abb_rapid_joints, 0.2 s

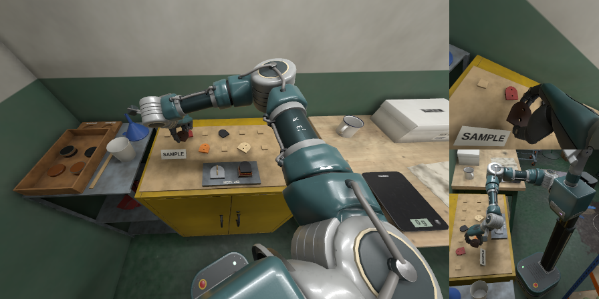R joints 97 26 -107 94 60 -90 114, 608 -80 104, 1 0 -100, 73 -68 1, 48, tips 15 15 124, 24 78 125, 5 78 125, -10 42 56, -22 42 51. Torso joints 744. Base. Head -27 51. Camera 123 -38 560, 56 -29 -78, -45 -89 0
MoveAbsJ [96.7,25.5,-106.7,93.7,59.9,-90.2,114.2], vmax, fine, tool0;
g_MoveTo 48.1;
Set_thumb [15.3,15.0,124.4];
Set_index [23.7,78.1,125.3];
Set_middle [5.5,78.1,125.4];
Set_ring [-10.4,42.3,56.1];
Set_little [-22.0,42.1,51.1];
Set_torso [744.0];
Set_base [0.0,0.0,0.0];
Set_head [-27.0,50.8];

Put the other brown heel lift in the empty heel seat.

MoveAbsJ [98.0,34.2,-108.0,110.0,57.4,-90.8,115.8], vmax, fine, tool0;
g_MoveTo 33.2;
Set_thumb [17.3,43.8,118.2];
Set_index [21.9,62.4,123.0];
Set_middle [5.4,63.5,121.8];
Set_ring [-10.6,42.5,55.8];
Set_little [-21.7,42.1,51.1];
Set_torso [745.6];
